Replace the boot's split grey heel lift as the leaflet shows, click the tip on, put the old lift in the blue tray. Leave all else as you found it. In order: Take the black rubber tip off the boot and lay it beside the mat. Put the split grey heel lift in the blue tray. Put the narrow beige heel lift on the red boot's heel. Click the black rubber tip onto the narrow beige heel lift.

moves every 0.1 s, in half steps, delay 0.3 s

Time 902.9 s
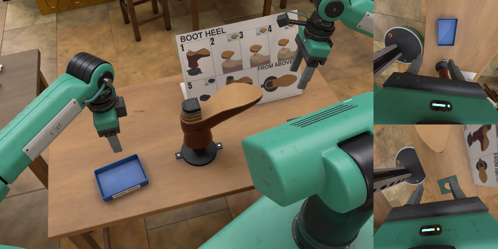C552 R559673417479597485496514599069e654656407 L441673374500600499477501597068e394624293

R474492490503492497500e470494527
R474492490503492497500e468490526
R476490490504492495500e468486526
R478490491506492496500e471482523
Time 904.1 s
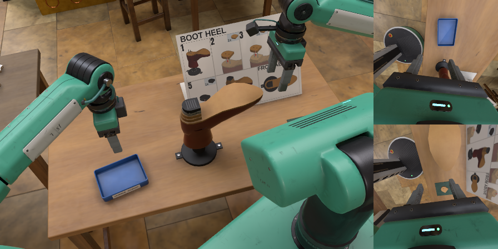C552 R545669413490599490479508597069e636647420 L441673373500600499477501597068e394624293

R493490495505498493500e486476507
R495490496504498495500e490478504
R497492497506498496500e486478503
R497492497506500496500e488482504
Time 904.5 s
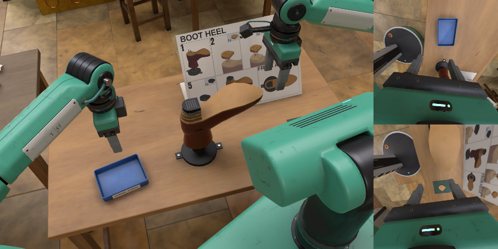C552 R543667413495600495476504597069e633642422 L441673373500600499477501597068e394624293

R499492497503500497500e490486503
R498494499503500497500e495488502
R498494499e493488501
R499494497503500499500
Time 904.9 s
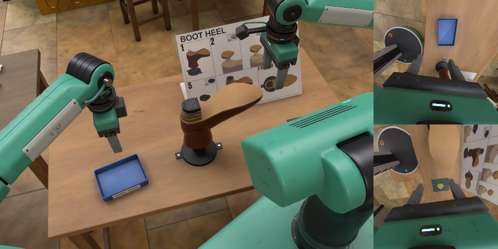C552 R542666413498600498476501597069e631637422 L441673373500600499477501597068e394624293

hold
hold
hold
hold
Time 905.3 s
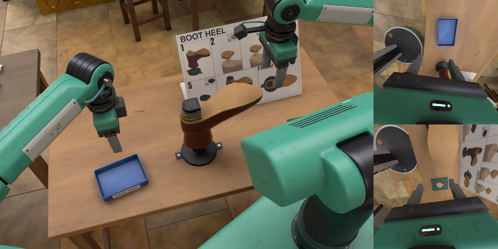C552 R542665413500600500476500597069e630635422 L441673373500600499477501597068e394624293

hold
R499498497
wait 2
R473500493
R444500490
R416500488
R406500488
R400500486e397472526
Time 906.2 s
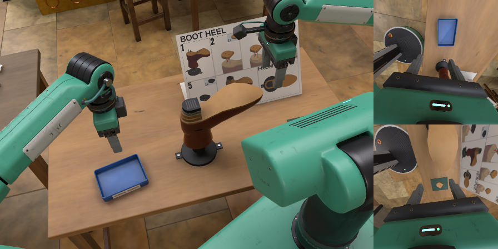C552 R540665413500600500476500597069e628634423 L441673373500600499477501597068e394624293

R402500487
R403498485
R402500487
R402502487
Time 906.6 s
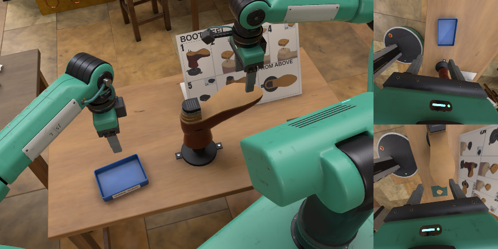C552 R523665411500600500476500597069e609629430 L440673374500600499477501597068e394624293

R406506488502498501500
R420522490e418502500
R439538491e440510500
R465544495e467516502
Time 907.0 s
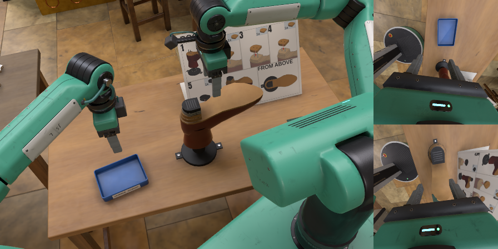C552 R500666409500600500476501597069e587626432 L440673373500600499477501597068e394624293

R488540497
R498526499
R501514498
hold
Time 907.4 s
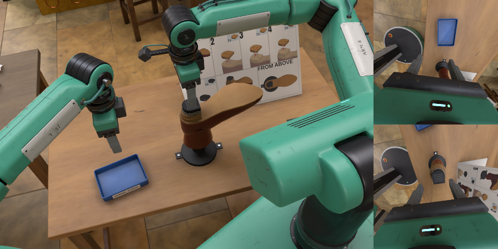C552 R486671407501600500475500597069e574628432 L440673373500600499477501597068e394624293

R503500499
R503500499
hold
hold
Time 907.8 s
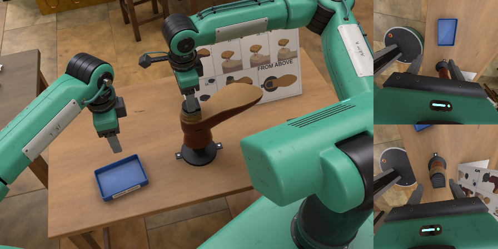C552 R485677407500600500475500597069e574630432 L440673373500600499477501597068e394624293

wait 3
R503498499
hold
R503498499
hold
hold
R506514507500504500500
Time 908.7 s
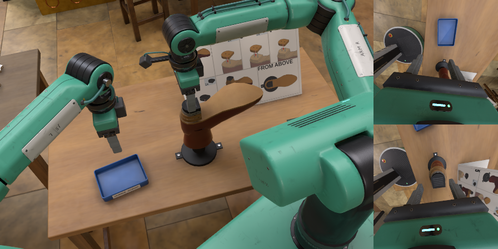C552 R486677407500600500475500597069e574630433 L440673373500600499477501597068e394624293

R508532512
R507538509500504500500
R506534502
R503524499
R501514498
